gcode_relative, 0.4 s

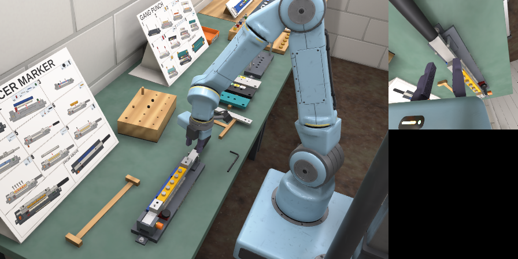R 385 34 955, 0 1 -100, -94 33 1, 33. Base. Camera 85 862 1717, 28 -73 -62, -90 -42 9

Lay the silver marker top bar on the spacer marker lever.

G91 G1 X-11.7 Y-92.6 Z-2.0 A-0.2 B0.0 C-23.8 S32.5
